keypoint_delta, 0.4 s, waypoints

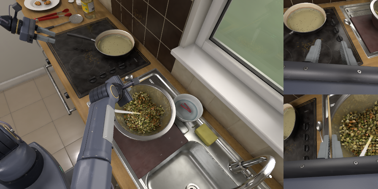R -20 590 412, 29 71 64, 55 43 -71, 5. L -389 541 655, 82 53 22, 26 0 -97, 40. Camera 798, 6 84 54, 100 -7 0

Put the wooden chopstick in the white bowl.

R676518432450493515442497525 L500500500
